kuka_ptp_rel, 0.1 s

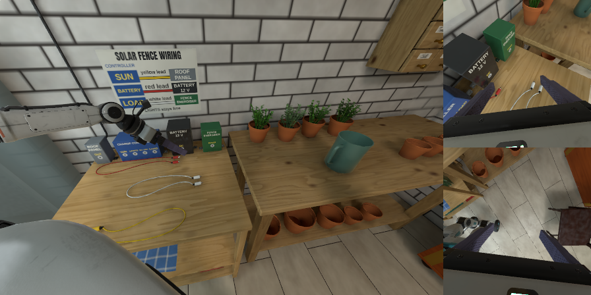R joints 114 -13 81 100 64 99 89, 340 -489 1122, 0 0 -100, 0 -100 0, 128. L joints 36 98 -47 102 111 -42 -15, 486 474 962, 57 -26 -78, -25 -96 13, 128. Torso joints 372. Base. Head 30 38. Camera 145 43 1354, 69 39 -61, 50 -87 0

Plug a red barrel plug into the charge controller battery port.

L: PTP_REL {A1 0.17, A2 0.09, A3 0.14, A4 -0.30, A5 0.35, A6 -1.85, A7 -3.47}
